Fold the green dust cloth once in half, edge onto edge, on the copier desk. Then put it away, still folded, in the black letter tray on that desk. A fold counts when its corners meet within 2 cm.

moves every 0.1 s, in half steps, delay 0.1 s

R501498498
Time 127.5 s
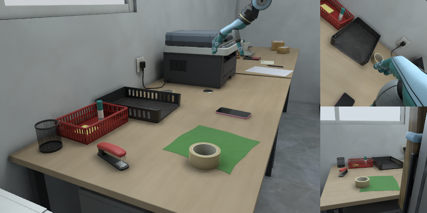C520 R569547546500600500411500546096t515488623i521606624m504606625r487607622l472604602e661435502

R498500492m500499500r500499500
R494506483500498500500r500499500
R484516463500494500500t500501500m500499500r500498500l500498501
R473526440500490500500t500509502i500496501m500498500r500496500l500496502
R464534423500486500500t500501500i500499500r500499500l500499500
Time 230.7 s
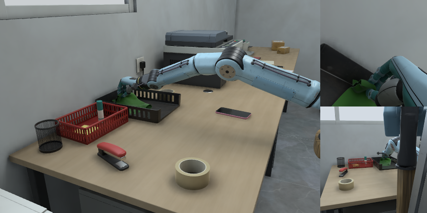C520 R447605585453582533433442547001t514538623i521554625m504555625r488550622l472551609e564550502

R526528483499492497500
R527528481499490497500
R527528481498490496500
R528522479494488490500
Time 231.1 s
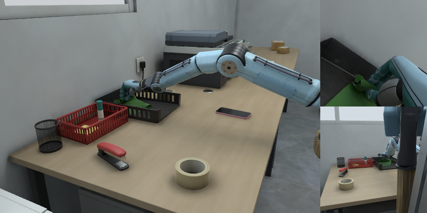C520 R451610583453583531430444544001t514538623i521554625m504555625r488550622l472551609e565547502

R527514478488488484500
R528506477487488479500
R526504476486490476500
R523498476485492470500
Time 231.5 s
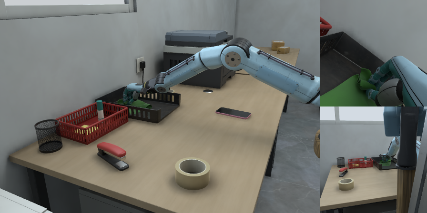C520 R456614579460589522422454543001t514538623i521554625m504555625r488550622l472551609e572541511

R521494480481494466500
R522492483478496462500m501496499e551524595
R522492485478496459500
R522494483478496459500
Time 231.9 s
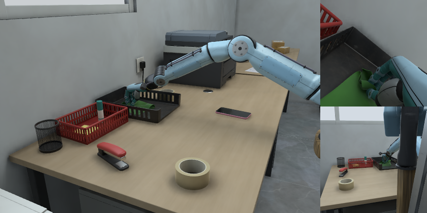C520 R459614576476596514415472544001t514539623i521554625m504555625r488550622l472551609e580543525

R520496482478496462500r500499500
R516498484482498471500t502512496l500499500
R512500488489498480500
hold
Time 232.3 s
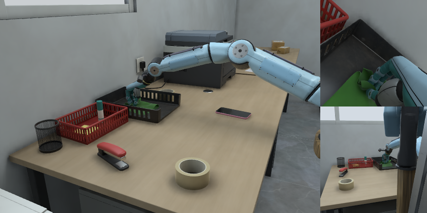C520 R462614573495600503411494545001t514539623i521554625m504554625r488549622l472551609e579549528

R506500494
hold
R502500497498500499500i499492497
R501500498
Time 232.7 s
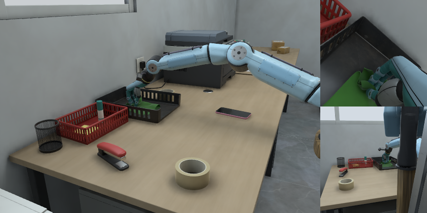C520 R463614573498600501410498544000t514539623i521554625m504554625r488549622l472550609e579550528

hold
hold
R501502498
R501506498
R500510500
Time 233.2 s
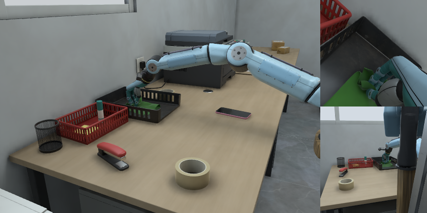C520 R463614573498600501410498544000t514539624i520554625m504554625r488549622l472550609e579550528

R500512500
R501498498
R501496498
hold
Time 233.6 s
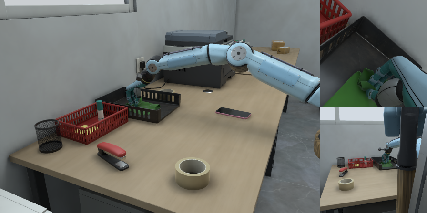C520 R463614573498600501410498544000t514538624i520553625m504554625r488549622l472550609e578550528

Rm500496498
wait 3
R501500498
R501502498
hold
hold
R501502498500502500500t502511496i500494498m500497499r500501500l500501500
Rt502506498i500498499m500500499r500504500l500504500
Rt501497500i501505500m500506500r500511500l500509500
